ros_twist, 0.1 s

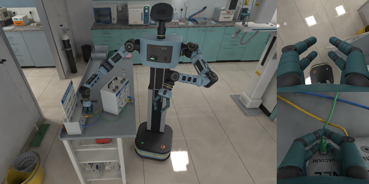R 404 -535 915, 0 0 -100, 98 21 0, 0, tips 19 -3 130, 19 6 132, -19 14 130, -19 -13 130. L 557 69 1200, 53 -24 -81, -17 -97 17, 25, tips 19 21 131, 19 -21 131, -19 -21 131, -19 20 132. Base. Camera 1362 124 1928, -78 -18 -60, -22 97 -1

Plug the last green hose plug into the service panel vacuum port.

right_twist: {linear: {x: 0.000, y: 0.000, z: 0.000}, angular: {x: 0.00, y: 0.00, z: 0.00}}
right_gripper: {position: 0.019}
right_thumb: {thumb_x: 0.000, thumb_y: -0.091, thumb_z: 0.017}
right_index: {index_x: 0.000, index_y: 0.116, index_z: 0.032}
right_middle: {middle_x: 0.000, middle_y: 0.092, middle_z: 0.030}
right_ring: {ring_x: 0.000, ring_y: -0.098, ring_z: 0.030}
left_twist: {linear: {x: 0.000, y: 0.000, z: 0.000}, angular: {x: 0.00, y: 0.00, z: 0.00}}
left_gripper: {position: 0.025}
left_thumb: {thumb_x: 0.000, thumb_y: 0.000, thumb_z: 0.000}
left_index: {index_x: 0.000, index_y: 0.000, index_z: 0.000}
left_middle: {middle_x: 0.000, middle_y: 0.000, middle_z: 0.000}
left_ring: {ring_x: 0.000, ring_y: 0.000, ring_z: 0.000}
cmd_vel: {linear: {x: 0.000, y: 0.000}, angular: {z: 0.00}}
